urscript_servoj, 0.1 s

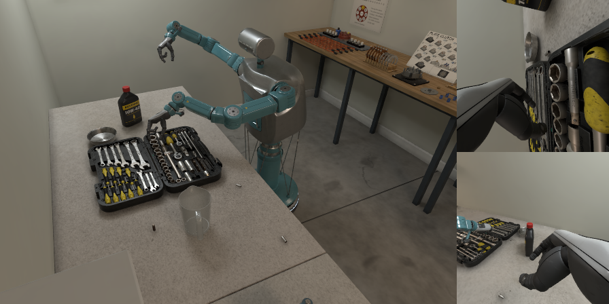R joints 143 76 -100 81 125 -77 18, 520 -393 1141, -5 62 -78, 100 8 0, 21, tips 15 22 124, 15 72 125, 6 44 74. L joints 93 6 -69 60 22 -74 8, 758 99 944, 37 57 -73, -86 51 -4, 23, tips 15 -20 124, 15 -73 125, 6 -43 73. Torso joints 192. Base. Camera 1024 1474 1807, -36 -74 -57, -90 43 1
servoj([2.4926, 1.3341, -1.7460, 1.4176, 2.1839, -1.3466, 0.3214]) # right
rq_move(200) # right
set_thumb([0.015, 0.022, 0.124]) # right
set_index([0.015, 0.072, 0.125]) # right
set_middle([0.006, 0.044, 0.074]) # right
servoj([1.6282, 0.0975, -1.1958, 1.0399, 0.3802, -1.2843, 0.1322]) # left
rq_move(193) # left
set_thumb([0.015, -0.020, 0.124]) # left
set_index([0.015, -0.073, 0.125]) # left
set_middle([0.006, -0.043, 0.073]) # left
set_torso([0.192])
set_base([0.000, 0.000, 0.0000])

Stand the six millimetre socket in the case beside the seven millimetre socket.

rq_move(201) # right
set_index([0.015, 0.071, 0.125]) # right
servoj([1.6328, 0.0950, -1.1937, 1.0375, 0.3826, -1.2874, 0.1280]) # left
set_middle([0.006, -0.044, 0.073]) # left
set_base([0.000, 0.000, 0.0001])
